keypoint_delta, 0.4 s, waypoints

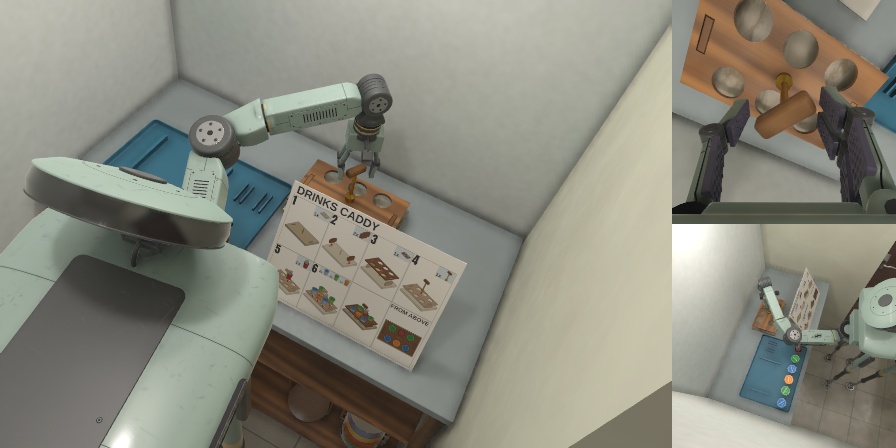R 186 1037 980, 0 100 0, -100 0 -3, 67. Base. Camera 1219, 10 79 61, 99 -13 0

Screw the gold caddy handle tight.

R500500501467500563531500433 B500500500
